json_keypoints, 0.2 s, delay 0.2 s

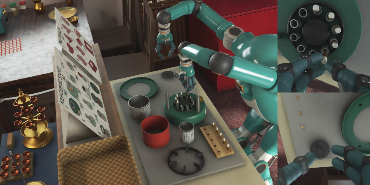R 437 -377 200, 0 -1 -100, 100 -7 1, 25, tips 0 -22 146, 12 20 147, -12 20 147. L 413 -104 148, -1 1 -100, 36 -93 -1, 1, tips 0 10 145, 12 -10 147, -12 -6 145. Base. Camera 929 1283 1245, -15 -79 -60, -96 26 -11
{"right": {"points": [436.4, -376.0, 320.3, 414.5, -375.2, 200.2, 459.5, -378.3, 200.4], "thumb": [0.0, -21.8, 145.7], "index": [11.5, 20.3, 146.7], "middle": [-11.5, 20.3, 146.8]}, "left": {"points": [414.4, -105.3, 267.6, 417.0, -114.1, 147.5, 409.4, -94.6, 147.7], "thumb": [0.0, 9.9, 145.2], "index": [11.5, -9.9, 147.0], "middle": [-11.5, -6.3, 145.5]}, "base": [0.0, 0.0, 0.000]}

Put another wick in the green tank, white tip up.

{"right": {"points": [436.3, -376.2, 320.2, 414.3, -375.4, 200.1, 459.5, -378.5, 200.3], "thumb": [0.0, -21.9, 145.6], "index": [11.5, 20.1, 146.7], "middle": [-11.5, 20.1, 146.8]}, "left": {"points": [413.0, -107.8, 242.5, 415.6, -116.1, 122.4, 408.3, -97.5, 122.6], "thumb": [0.0, 6.2, 143.7], "index": [11.5, -5.1, 145.9], "middle": [-11.5, -6.1, 145.4]}, "base": [0.0, 0.1, 0.000]}
